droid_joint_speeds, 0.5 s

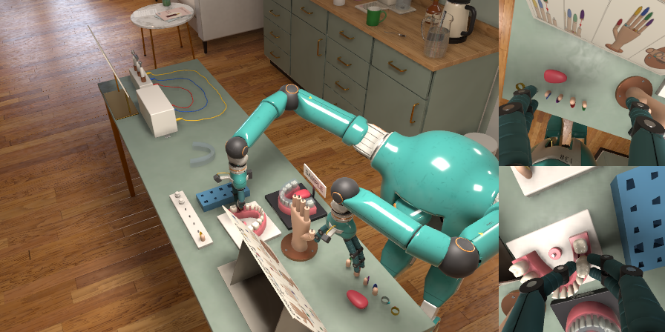R joints -24 109 42 96 106 -80 137, 418 -511 906, 0 -1 -100, -56 -83 0, 15, tips 0 -16 146, 12 16 147, -12 17 146. L joints 125 28 -68 88 -79 98 -1, 431 -86 989, 0 0 -100, 0 -100 0, 126, tips 0 75 145, 12 -74 147, -12 -74 147. Torso joints 400. Base. Camera 1205 396 2039, -53 -57 -63, -71 70 -4

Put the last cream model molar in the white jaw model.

[-0.03, 0.02, -0.05, 0.01, 0.01, 0.09, 0.00, 1.00, 0.000, 0.000, 0.000, 0.000, 0.000, 0.000, 0.000, 0.000, 0.000, 0.00, 0.00, 0.00, 0.00, 0.00, 0.00, 0.00, 0.00, 0.000, 0.000, 0.000, 0.000, 0.000, 0.000, 0.000, 0.000, 0.000, 0.000, 0.000, 0.000, 0.000]
